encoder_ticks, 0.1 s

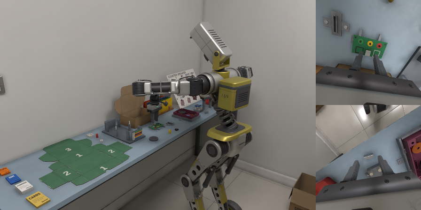R joints 75 69 -94 121 -105 77 -119, 351 -277 54, 0 0 -100, 11 99 0, 55. L joints 86 50 -106 109 -99 73 -107, 407 208 49, 0 0 -100, -21 98 0, 32. Torso joints 391. Base. Camera -900 1265 727, 73 -61 -32, -64 -77 0
2898,2831,978,3428,857,2930,693,55,3031,2613,837,3285,926,2878,830,32,391,0,0,2048

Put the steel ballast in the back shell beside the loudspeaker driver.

2891,2828,974,3423,849,2922,694,55,3031,2612,837,3285,926,2878,830,32,391,0,0,2048
